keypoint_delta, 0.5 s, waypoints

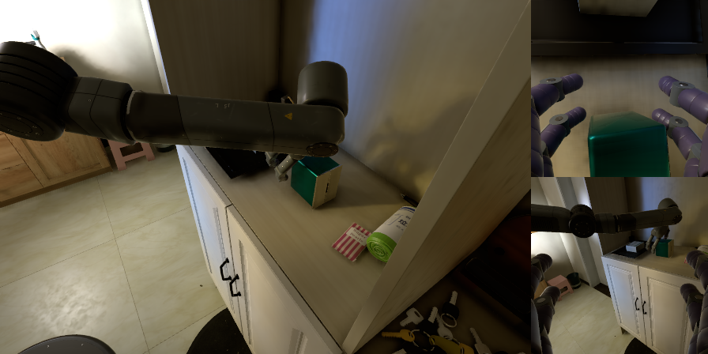R -288 217 -69, 23 7 97, 96 14 -24, 151, tips 22 -87 176, 22 87 176, -22 87 176, -22 -87 176. L 83 441 551, -4 89 46, 87 -20 44, 86, tips 22 54 176, 22 -52 176, -22 -52 176, -22 52 176. Camera 498, 0 67 74, 100 0 0

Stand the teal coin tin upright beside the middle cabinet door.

R499500500 L506500489513496505494503496t500505500i500493500m500493500r500507500
